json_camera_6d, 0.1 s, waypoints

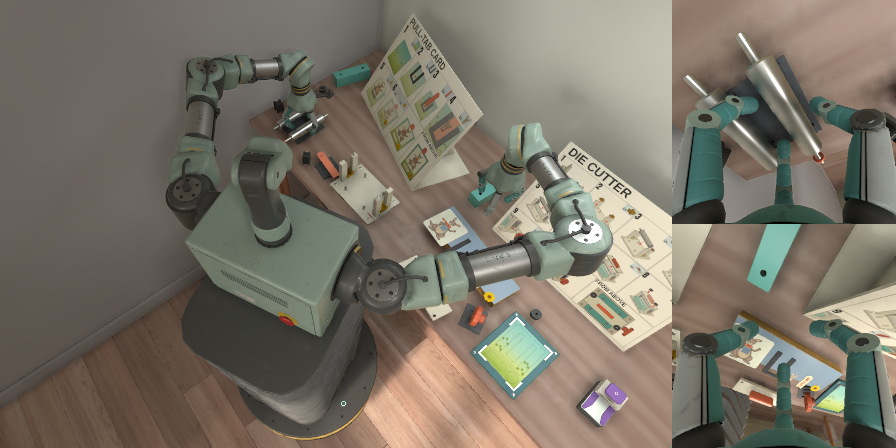R 428 -68 1155, 1 49 87, 54 73 -41, 66, tips 0 -41 146, 36 21 147, -35 20 147. L -105 -337 1423, 1 49 87, 64 66 -39, 66, tips 0 41 147, 36 -21 147, -35 -21 146. Base. Camera 1110, -1 -49 -87
{"right": {"position": [0.428, -0.068, 1.155], "rotation": [0.842, -0.476, 0.256, 0.540, 0.732, -0.415], "gripper": 0.066, "thumb": [0.000, -0.041, 0.146], "index": [0.036, 0.021, 0.147], "middle": [-0.035, 0.020, 0.147]}, "left": {"position": [-0.105, -0.337, 1.423], "rotation": [0.765, -0.565, 0.307, 0.643, 0.661, -0.386], "gripper": 0.066, "thumb": [0.000, 0.041, 0.147], "index": [0.036, -0.021, 0.147], "middle": [-0.035, -0.021, 0.146]}, "base": [0.000, 0.000, 0.000]}

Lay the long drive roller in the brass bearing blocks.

{"right": {"position": [0.428, -0.068, 1.155], "rotation": [0.844, -0.473, 0.253, 0.536, 0.734, -0.416], "gripper": 0.066, "thumb": [0.000, -0.041, 0.146], "index": [0.036, 0.020, 0.147], "middle": [-0.035, 0.021, 0.147]}, "left": {"position": [-0.105, -0.331, 1.434], "rotation": [0.758, -0.575, 0.307, 0.652, 0.657, -0.379], "gripper": 0.067, "thumb": [0.000, 0.042, 0.147], "index": [0.035, -0.021, 0.146], "middle": [-0.036, -0.021, 0.146]}, "base": [-0.001, 0.000, 0.000]}
